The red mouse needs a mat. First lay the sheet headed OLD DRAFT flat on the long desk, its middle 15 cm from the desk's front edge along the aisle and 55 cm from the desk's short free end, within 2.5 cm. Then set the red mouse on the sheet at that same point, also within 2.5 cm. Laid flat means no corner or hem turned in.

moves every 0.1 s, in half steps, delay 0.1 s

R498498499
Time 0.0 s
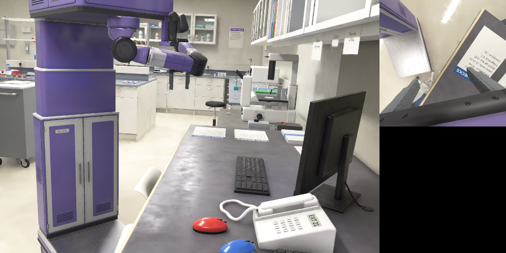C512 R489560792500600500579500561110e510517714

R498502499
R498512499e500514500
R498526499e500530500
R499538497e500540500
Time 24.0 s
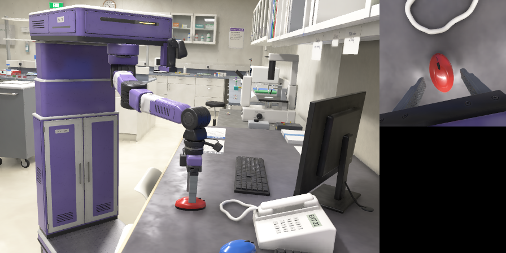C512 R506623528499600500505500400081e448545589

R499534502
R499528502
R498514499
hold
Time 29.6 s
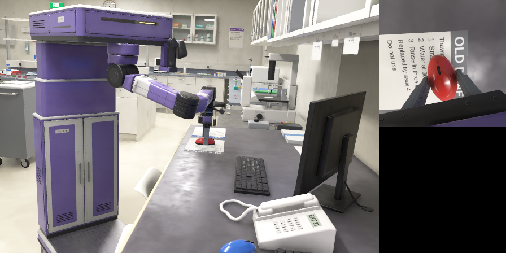C512 R528622713499600499505499400061e501558633

R507498560
R505498557
R505500557
R505506553
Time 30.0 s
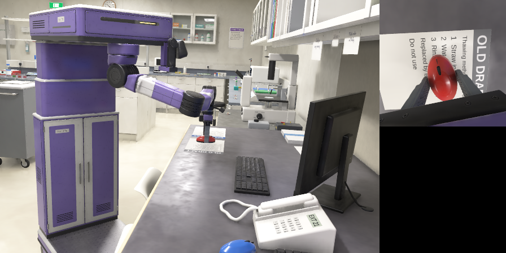C512 R530623726499600499505500400061e507558645

R501518532
R498528512e497524509
R499526502
R498518499
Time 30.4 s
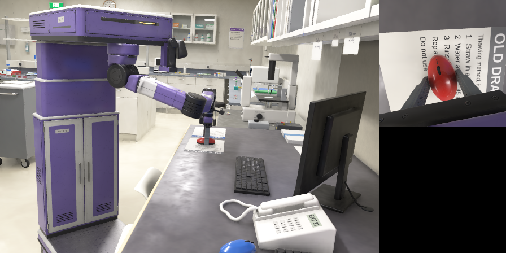C512 R530629731499600500505500400061e507562649

R498508499
hold
hold
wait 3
R497496497
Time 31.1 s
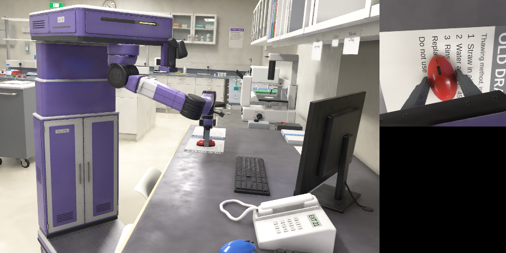C512 R530630731499600500505500400061e507563649

hold
R497498497
hold
hold
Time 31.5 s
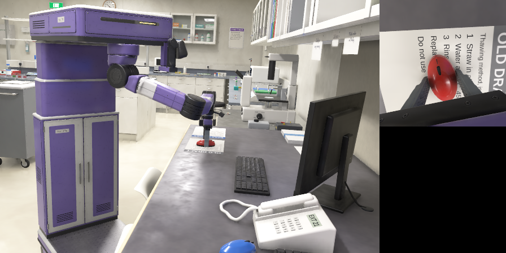C512 R530630730499600500505500400061e507563649

hold
R498496499500500500510
R498496499500500500509
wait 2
R497492501
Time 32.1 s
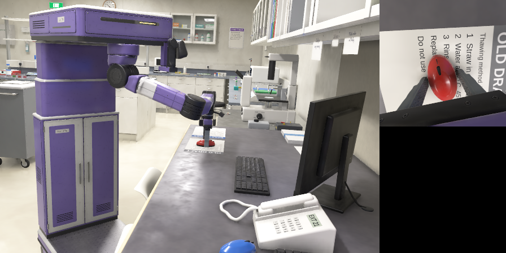C512 R530630730499600500505500400070e507563649

R497474501
R502454501500500500512
R508440503
R511432506500500500530
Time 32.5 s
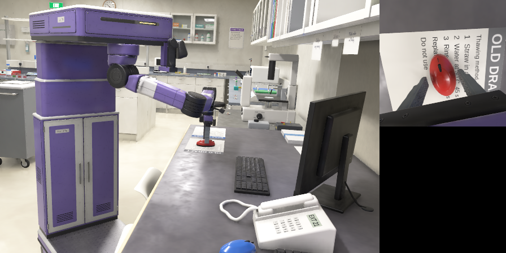C512 R531621731499600500505500400070e508558649

R516430508
R518434510500500500519
R514444507
R511458506e508466507
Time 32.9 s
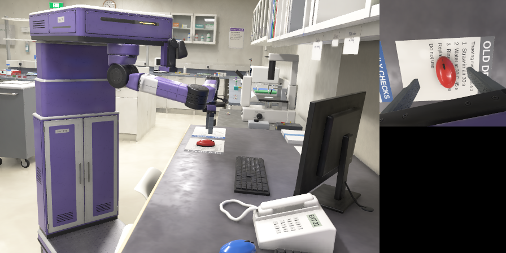C512 R535608732499600500505500400110e511549652

R503478503e505476504
R500492500
hold
hold
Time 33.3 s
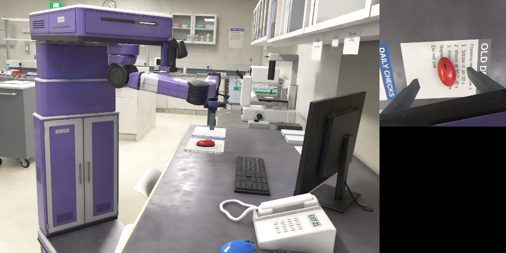C512 R536605733499600500505500400110e512546652

hold
hold
hold
hold
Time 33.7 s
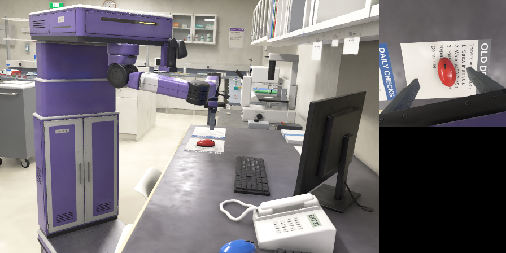C512 R536605733499600500505500400110e512546652

hold
hold
hold
hold
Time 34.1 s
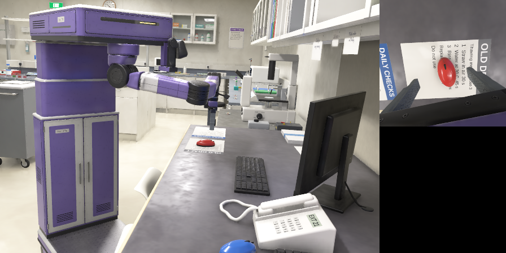C512 R536605733499600500505500400110e512546652

done
